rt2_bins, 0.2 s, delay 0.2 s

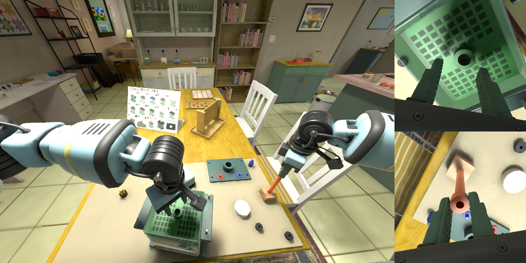R 431 -350 200, 1 0 -100, -71 71 0, 23. L 347 39 207, 0 -1 -100, -56 83 0, 44. Base. Camera 172 -8 618, 78 -7 -62, -9 -100 0

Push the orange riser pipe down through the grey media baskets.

0 124 146 160 128 129 140 255 165 135 125 128 128 198 172 128 128 128
